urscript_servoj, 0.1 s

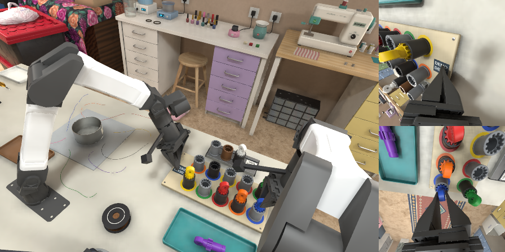R joints 0 6 105 69 90 63, 340 -263 90, 0 0 -100, 90 44 0, 17. L joints 31 24 104 32 65 35, 352 11 27, 5 -52 -85, 3 85 -52, 0. Camera -48 -221 620, 67 34 -66, 51 -86 8
servoj([-0.0064, 0.1126, 1.8295, 1.2016, 1.5710, 1.1047]) # right
rq_move(198) # right
servoj([0.5485, 0.4163, 1.8129, 0.5554, 1.1377, 0.6171]) # left
rq_move(255) # left

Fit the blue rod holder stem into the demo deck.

servoj([-0.0064, 0.1126, 1.8253, 1.2064, 1.5710, 1.1047]) # right
rq_move(232) # right
